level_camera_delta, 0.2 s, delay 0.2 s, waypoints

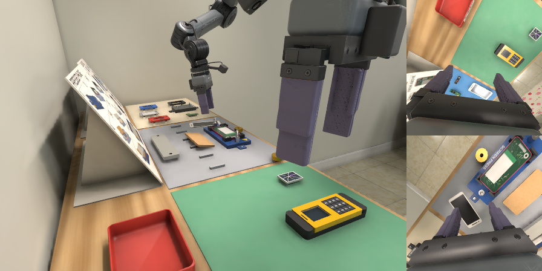R 5 235 913, 14 99 -4, -26 0 -97, 64. L 113 95 241, -6 100 0, 72 4 69, 94. Base. Camera 311, -2 35 94, 100 5 0

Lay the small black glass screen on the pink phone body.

R484505525502469512500 L500499500 B500500500
